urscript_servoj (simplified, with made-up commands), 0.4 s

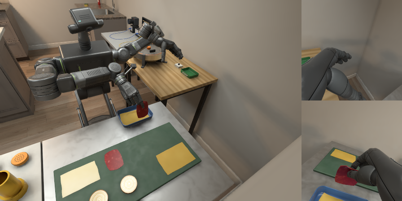R joints 113 4 -92 107 -142 86 -64, 504 151 128, 40 34 -85, 91 -7 40, 0, tips 16 51 123, 16 65 126, 7 46 64, -10 43 56, -22 42 51. L joints 50 110 5 138 74 -94 130, 373 413 280, 74 -7 -67, -19 -98 -11, 96, tips 15 12 123, 21 -106 124, 4 -106 125, -13 -107 122, -28 -104 102. Torso joints 182. Base. Camera 1002 -112 643, -64 41 -65, 49 87 6
right: servoj([1.9716, 0.0619, -1.6084, 1.8615, -2.4740, 1.4940, -1.1190])
right: rq_move(255)
right: set_thumb([0.016, 0.051, 0.123])
right: set_index([0.016, 0.065, 0.126])
right: set_middle([0.007, 0.046, 0.064])
right: set_ring([-0.010, 0.043, 0.056])
right: set_little([-0.022, 0.042, 0.051])
left: servoj([0.8663, 1.9180, 0.0836, 2.4145, 1.2978, -1.6358, 2.2693])
left: rq_move(0)
left: set_thumb([0.015, 0.012, 0.123])
left: set_index([0.021, -0.106, 0.124])
left: set_middle([0.004, -0.106, 0.125])
left: set_ring([-0.013, -0.107, 0.122])
left: set_little([-0.028, -0.104, 0.102])
set_torso([0.182])
set_base([0.000, 0.000, 0.0000])

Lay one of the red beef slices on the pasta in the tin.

right: servoj([1.9599, -0.0202, -1.6236, 1.8516, -2.4956, 1.5407, -1.0655])
right: rq_move(254)
right: set_thumb([0.017, 0.067, 0.116])
right: set_index([0.019, 0.043, 0.118])
right: set_middle([0.007, 0.045, 0.063])
right: set_ring([-0.011, 0.042, 0.056])
right: set_little([-0.021, 0.041, 0.052])
left: servoj([0.8648, 1.9186, 0.0852, 2.4151, 1.2986, -1.6352, 2.2701])
set_base([0.000, 0.000, 0.0002])
